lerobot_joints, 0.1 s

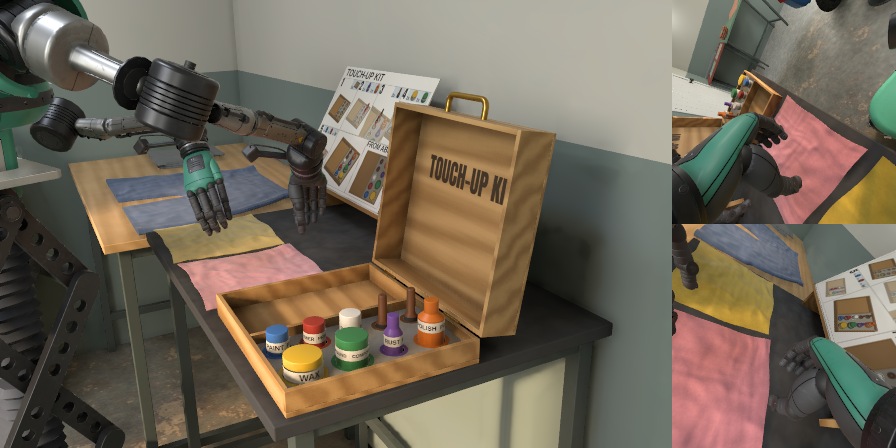R joints 25 72 -44 93 97 -42 -43, 446 -347 92, 0 0 -100, 70 71 0, 44, tips 14 17 124, 21 77 125, 4 76 125, -13 77 122, -28 79 110. L joints 44 -3 -71 81 -120 70 114, 317 -219 108, 27 -10 -96, 64 77 10, 60, tips 15 -9 124, 21 -84 126, 4 -85 125, -12 -85 122, -27 -84 111. Torso joints 384. Base. Camera -451 -1261 509, 70 64 -31, 66 -75 -3
{"right_j1.pos": 24.7, "right_j2.pos": 71.9, "right_j3.pos": -44.4, "right_j4.pos": 93.1, "right_j5.pos": 97.3, "right_j6.pos": -42.1, "right_j7.pos": -43.4, "right_grip.pos": 46, "right_thumb_x.pos": 14.5, "right_thumb_y.pos": 17.4, "right_thumb_z.pos": 124.0, "right_index_x.pos": 21.0, "right_index_y.pos": 76.8, "right_index_z.pos": 125.3, "right_middle_x.pos": 3.9, "right_middle_y.pos": 76.4, "right_middle_z.pos": 124.8, "right_ring_x.pos": -12.5, "right_ring_y.pos": 77.4, "right_ring_z.pos": 121.8, "right_little_x.pos": -28.0, "right_little_y.pos": 79.3, "right_little_z.pos": 109.6, "left_j1.pos": 44.1, "left_j2.pos": -3.4, "left_j3.pos": -70.6, "left_j4.pos": 80.7, "left_j5.pos": -119.9, "left_j6.pos": 70.3, "left_j7.pos": 113.8, "left_grip.pos": 62, "left_thumb_x.pos": 15.2, "left_thumb_y.pos": -9.4, "left_thumb_z.pos": 124.4, "left_index_x.pos": 21.0, "left_index_y.pos": -83.7, "left_index_z.pos": 125.7, "left_middle_x.pos": 4.1, "left_middle_y.pos": -84.6, "left_middle_z.pos": 125.3, "left_ring_x.pos": -12.4, "left_ring_y.pos": -85.1, "left_ring_z.pos": 121.6, "left_little_x.pos": -26.6, "left_little_y.pos": -83.5, "left_little_z.pos": 110.7, "t1.pos": 384.2, "forward.pos": 0.0, "left.pos": 0.0, "turn_left.pos": 0.0}

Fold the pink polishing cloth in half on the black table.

{"right_j1.pos": 25.7, "right_j2.pos": 69.3, "right_j3.pos": -43.7, "right_j4.pos": 89.3, "right_j5.pos": 101.1, "right_j6.pos": -47.0, "right_j7.pos": -53.9, "right_grip.pos": 46, "right_thumb_x.pos": 14.5, "right_thumb_y.pos": 17.2, "right_thumb_z.pos": 124.0, "right_index_x.pos": 20.9, "right_index_y.pos": 77.0, "right_index_z.pos": 125.2, "right_middle_x.pos": 3.9, "right_middle_y.pos": 76.4, "right_middle_z.pos": 124.8, "right_ring_x.pos": -12.5, "right_ring_y.pos": 77.4, "right_ring_z.pos": 121.8, "right_little_x.pos": -28.0, "right_little_y.pos": 79.5, "right_little_z.pos": 109.6, "left_j1.pos": 46.0, "left_j2.pos": -5.0, "left_j3.pos": -75.9, "left_j4.pos": 78.1, "left_j5.pos": -116.4, "left_j6.pos": 65.5, "left_j7.pos": 124.1, "left_grip.pos": 63, "left_thumb_x.pos": 15.4, "left_thumb_y.pos": -9.1, "left_thumb_z.pos": 124.4, "left_index_x.pos": 21.0, "left_index_y.pos": -83.9, "left_index_z.pos": 125.7, "left_middle_x.pos": 4.1, "left_middle_y.pos": -84.5, "left_middle_z.pos": 125.3, "left_ring_x.pos": -12.5, "left_ring_y.pos": -84.5, "left_ring_z.pos": 121.6, "left_little_x.pos": -27.5, "left_little_y.pos": -87.2, "left_little_z.pos": 109.5, "t1.pos": 383.6, "forward.pos": 0.0, "left.pos": 0.1, "turn_left.pos": 0.0}
